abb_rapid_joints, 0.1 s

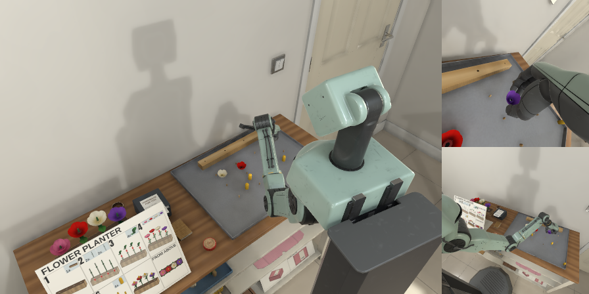R joints 18 32 82 -19 -81 30, 725 -261 82, 1 -1 -100, 64 -77 1, 36, tips 19 27 149, 31 82 150, 8 83 150, -14 48 78. Torso joints 635. Base. Camera -337 438 1215, 68 -30 -67, -41 -91 -1
MoveAbsJ [17.8,32.3,81.7,-19.3,-81.4,29.8], vmax, fine, tool0;
g_MoveTo 35.8;
Set_thumb [19.4,27.4,148.9];
Set_index [30.5,82.1,150.3];
Set_middle [8.3,82.6,150.2];
Set_ring [-13.5,48.5,78.0];
Set_torso [634.6];
Set_base [0.0,0.0,0.0];

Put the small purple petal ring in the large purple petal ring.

MoveAbsJ [13.2,29.0,89.7,-19.1,-86.7,28.7], vmax, fine, tool0;
g_MoveTo 33.6;
Set_thumb [19.5,28.7,148.8];
Set_index [30.3,81.2,149.6];
Set_middle [8.3,82.3,149.3];
Set_ring [-13.6,48.5,78.6];
